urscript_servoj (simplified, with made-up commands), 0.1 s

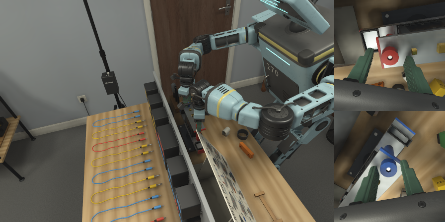R joints 99 25 -78 87 -102 97 101, 535 -114 186, 0 0 -100, -66 -76 0, 36. L joints 108 18 -91 82 87 -87 -137, 535 59 185, 1 0 -100, -37 -93 0, 50. Torso joints 451. Base. Camera 790 719 937, -12 -73 -68, -96 25 -9
right: servoj([1.7245, 0.4304, -1.3565, 1.5140, -1.7759, 1.6849, 1.7659])
right: rq_move(172)
left: servoj([1.8822, 0.3089, -1.5914, 1.4387, 1.5119, -1.5166, -2.3934])
left: rq_move(138)
set_torso([0.451])
set_base([0.000, 0.000, 0.0000])

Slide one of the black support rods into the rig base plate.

right: servoj([1.7644, 0.4393, -1.3684, 1.5237, -1.7496, 1.7408, 1.6094])
left: servoj([1.8968, 0.3820, -1.5836, 1.5744, 1.4989, -1.5262, -2.2802])
left: rq_move(62)
set_base([0.000, 0.000, 0.0001])
